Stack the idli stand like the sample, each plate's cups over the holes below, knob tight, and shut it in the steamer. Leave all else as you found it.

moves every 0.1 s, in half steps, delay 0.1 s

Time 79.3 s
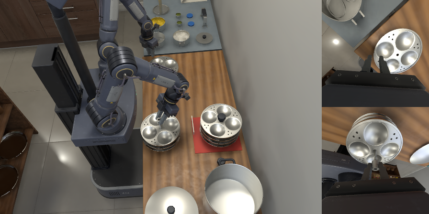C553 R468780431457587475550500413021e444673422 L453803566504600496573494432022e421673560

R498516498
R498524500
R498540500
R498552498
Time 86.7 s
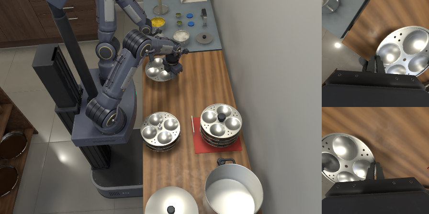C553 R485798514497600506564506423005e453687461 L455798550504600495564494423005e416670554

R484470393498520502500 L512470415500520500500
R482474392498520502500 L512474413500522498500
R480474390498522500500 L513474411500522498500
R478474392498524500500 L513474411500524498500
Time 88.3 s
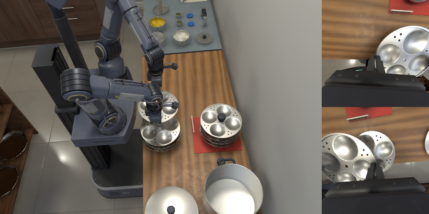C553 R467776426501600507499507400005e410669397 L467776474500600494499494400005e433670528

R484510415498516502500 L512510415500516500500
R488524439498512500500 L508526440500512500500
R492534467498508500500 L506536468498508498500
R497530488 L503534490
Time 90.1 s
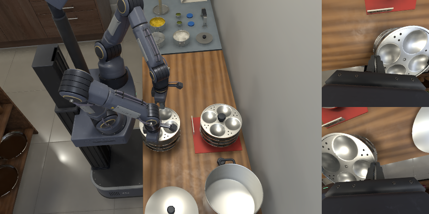C553 R465784408501600506485506401005e410669397 L472785454499600493485493401005e445676512

R500510502 L500512504
R502510502 L500512506
R500510504 L500512506
R500510504 L500512506
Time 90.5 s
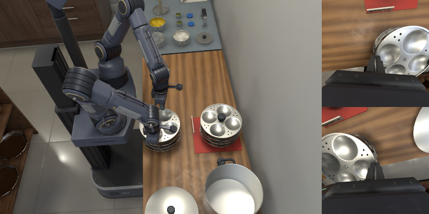C553 R465786407501600506485506401005e413669399 L472787454499600493485493401005e446677511

R500508502 L500510504
hold
hold
hold
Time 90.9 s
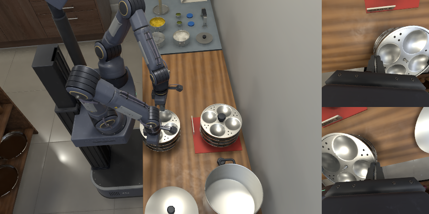C553 R465789408501600506485506401005e415669400 L472789454499600493485493401005e446678510

hold
R500498504500500500514 L500500506502500500514
hold
R500498502
hold
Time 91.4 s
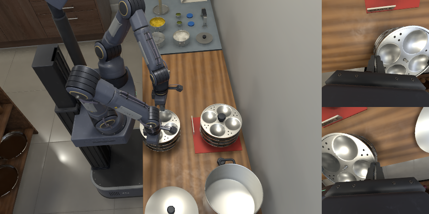C553 R465789408501600506485506401005e415669400 L472789454499600493485493401005e446678510

hold
hold
hold
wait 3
R498498506
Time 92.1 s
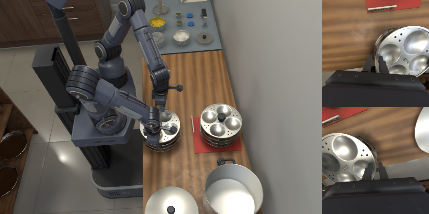C553 R465789408501600506485506401019e416669400 L472789455499600494485494401019e447678510

L498500504
R498500506
hold
hold
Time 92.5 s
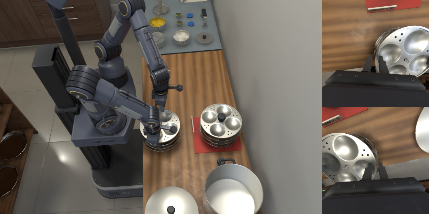C553 R465789408501600506485506401019e416669400 L472789455499600494485494401019e447678510

R502484500500498500500 L500484504
R506470498500494502500 L501468514500500500540
R518466495500476506500 L511462547500500500540
R529476494499456510539e536496525 L518472582502500500540
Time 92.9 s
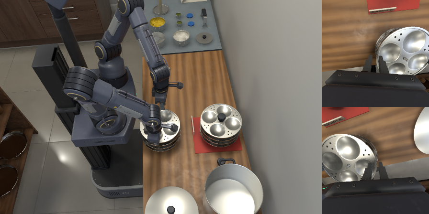C553 R466786408500600506487506401019e413669399 L472786456499600494485494401019e445677513

R537488491497442514500 L528488606504500500534
R537496489495438514500 L528506610504500498500
R535504487495438514500 L528518614504500498500
R533506486493438514500 L528522614506500498500
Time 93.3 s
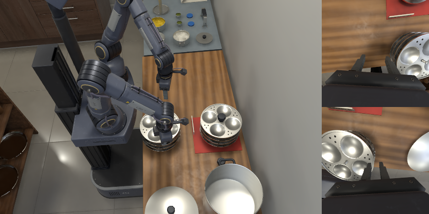C553 R474783405489599501528505404030e424668405 L478784478499600496485496401060e443674525

R529506486493438512500 L528522614
R529506486491438511500 L526522610506500498500
R529508486489436509500 L523518598
R529510486487438507500 L518516580
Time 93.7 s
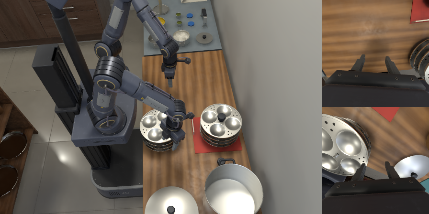C553 R480785402481598489566504425058e435670410 L484789501500600499485499401060e442674536

R529508486487440507500 L512510555
R531508486485438507500 L507506535
R531508486486436505500 L503502516
R531508488486438503500
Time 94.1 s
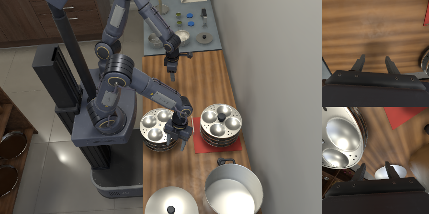C553 R487787400485595472592503461058e442673414 L487791511500600500485500401060e442675541

R531508488486438501500 L498498500
R533508488486438499500
R533508488486438497500
R535508489484438495500e507500521
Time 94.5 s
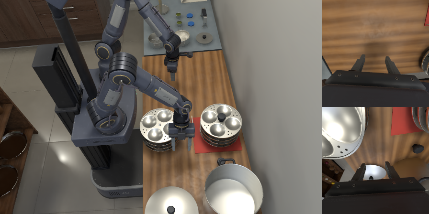C553 R493789397497592461600503499058e445674416 L487791511500600500485500401060e442675541

R535506491484440495500e504500522
R537506493486440493500e505502518
R537508491489438491500
R537508493489440491500
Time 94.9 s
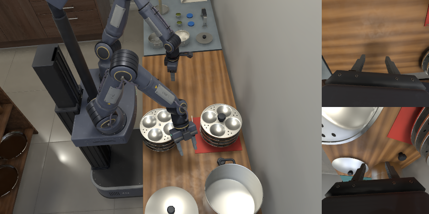C553 R502791395522586455589501546058e446674420 L487791511500600500485500401060e442675541

R534506497489446491500
R528504498491454491500
R522506498494460494500e507506480
R526508496495456492500e505508426
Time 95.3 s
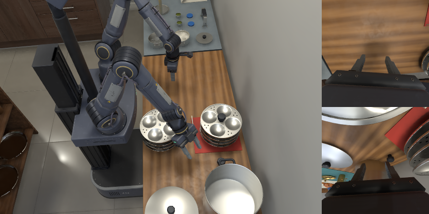C553 R508792394543582461566501575058e448674424 L487791511500600500485500401060e442675541

R533506494495452490500e500514394
R536504497495450488500e496518391
R538504499497450488500e495524401
R538506501497448488500e493532399
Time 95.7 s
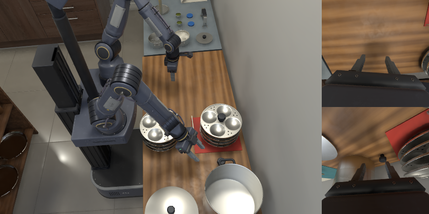C553 R514794393556578473543501590058e448677407 L487791511500600500485500401060e442675541

R534508501499456490500e486538395
R526506500499466492500e478544394
R524502498499474492500e475548402
R522502496500482494500e485540431
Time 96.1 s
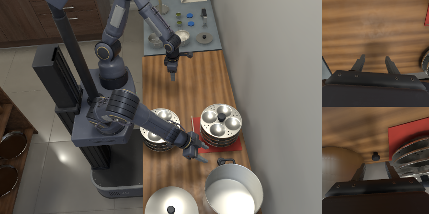C553 R522796393568573492511500599058e446684386 L487791511500600500485500401060e442675541

R520504495500492496500e499526464
R512504499
hold
hold
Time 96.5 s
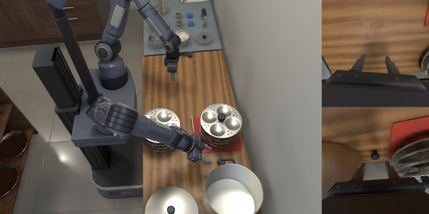C553 R526797392570572496505500600058e444690377 L487791511500600500485500401060e442675541

hold
R498498502
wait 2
R514514501
R530532500e532540478
R544546499e541562467
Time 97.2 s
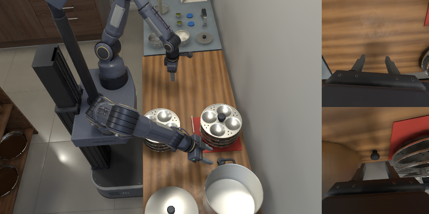C553 R526798392570572496505500600058e445691377 L487791511500600500485500401060e442675541

R546550497e541570465
R546550497e540568473
R540542499e532558480
R528528500e521544486
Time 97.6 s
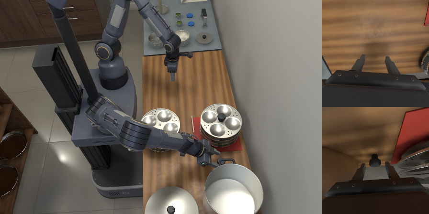C553 R537810392569572496505500600058e454704370 L487791511500600500485500401060e442675541

R516516499e513528491
R508506501e506514494
hold
hold
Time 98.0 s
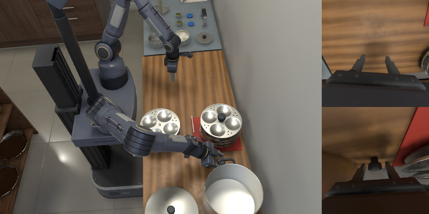C553 R541813392570572496505500600058e457711368 L487791511500600500485500401060e442675541

R496498500500500500460
R496498500500500500460
R498498502500500500460
hold
R498498502500500500460
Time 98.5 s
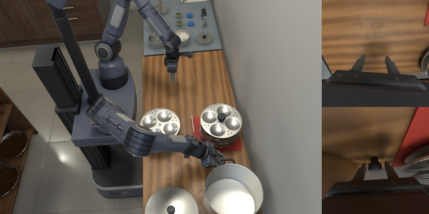C553 R541813392570572496505500600047e457711368 L487791511500600500485500401060e442675541

R498498500500500500460
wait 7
R498498500
hold
hold
R484484501e484492493
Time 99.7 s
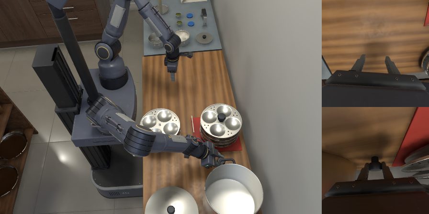C553 R541813392569572496505500600036e457711368 L487791511500600500485500401060e442675541

R470468504e469480488
R447446506
R431430509
R421424512500504500500
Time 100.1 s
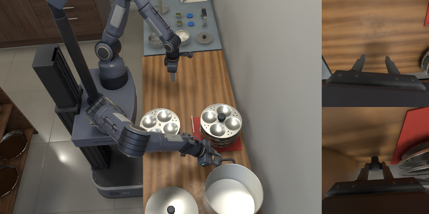C553 R537809392569572496506500600036e451706366 L487791511500600500485500401060e442675541

R418422518500512500500
R420426520500532500500
R420428524500550500500
R424438524500562500500
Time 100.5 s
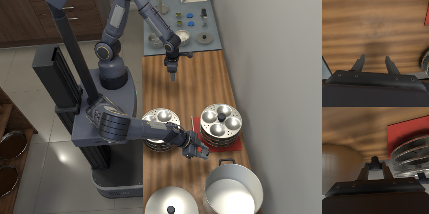C553 R521794394569572492511500599036e438689373 L487791511500600500485500401060e442675541

R428448525500566500500
R432456527500566500500
R432460531500566502500
R431464533500566502500
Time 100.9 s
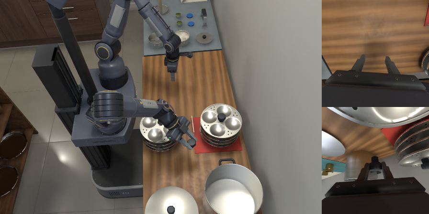C553 R505781400558571461557499582036e436680384 L487791511500600500485500401060e442675541

R429468539500566500500
R427476543500566500500
R422484546500566502500
R416494552500566502500
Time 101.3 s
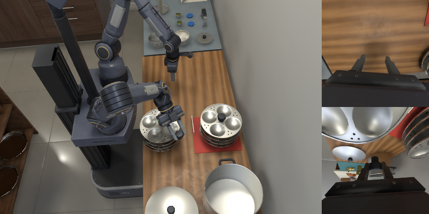C553 R490775407535572440587499549036e443680391 L487791511500600500485500401060e442675541

R414504554500562500500
R422512550500550500500
R437514543500538500500
R458514529500522502500
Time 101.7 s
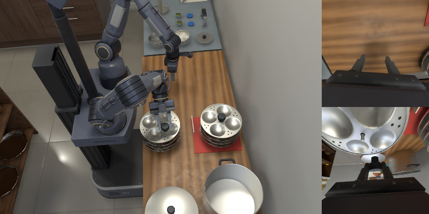C553 R474775417507572431600499510036e454683400 L487791511500600500485500401060e442675541

R475510516
R487504507
hold
hold
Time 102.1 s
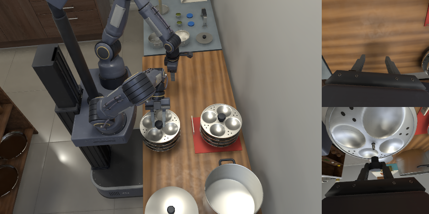C553 R468777421500572430600500500036e458684404 L487791511500600500485500401060e442675541

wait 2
R499502516
R498504532
R499506540
R500506532
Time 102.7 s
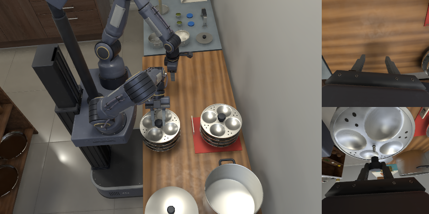C553 R468777424500572430600500500036e460685406 L487791511500600500485500401060e442675541

R499506518
R498508506e512512503
R498510500e510512499
R498510498e510508499
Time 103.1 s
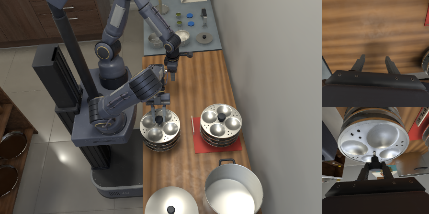C553 R468779429500572430600500500036e464687409 L487791511500600500485500401060e442675541

R498510500
R498510500
R498512500
R498510500
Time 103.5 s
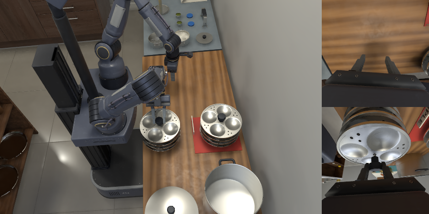C553 R468781429500572430600500500036e466689410 L487791511500600500485500401060e442675541

hold
R498502502
hold
hold
R498498500
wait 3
R498500500500500500516
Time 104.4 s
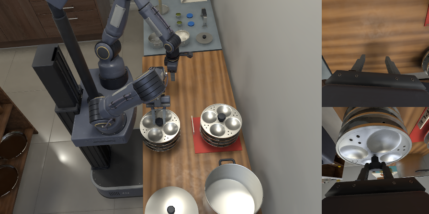C553 R468782428500572430600500500036e466690410 L487791511500600500485500401060e442675541

hold
hold
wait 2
R498498500
R498498502506500498500
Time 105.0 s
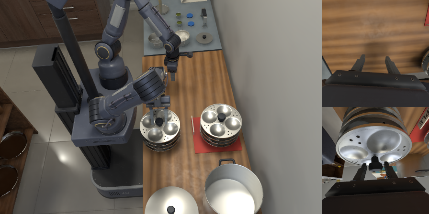C553 R468783429500572430600500500052e466690410 L487791511500600500485500401060e442675541

R498496504518500499500
R498494504530500498500
R498496504536500499500
R498500504536500501500
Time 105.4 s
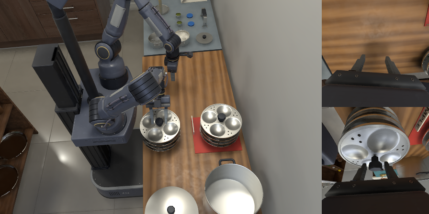C553 R468782429500579439600500500052e461686404 L487791511500600500485500401060e442675541

R498502502536500501500
R498502502536500501500
R498500504536500501500
R496500504534500501500
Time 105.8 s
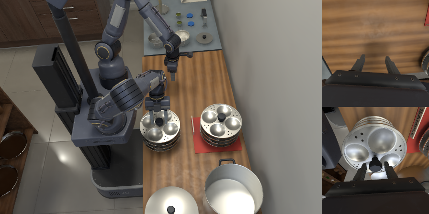C553 R468782430500592462600500500052e447681393 L487791511500600500485500401060e442675541

R498500504536500499500
R498500504536500499500e430486475
R498500504536500501500
R500498504532500500500
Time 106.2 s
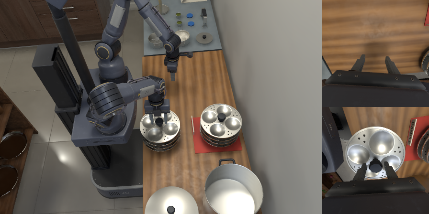C553 R468783431500599486600500500052e432677387 L487791511500600500485500401060e442675541

hold
hold
R498500502
R498500500500500500460
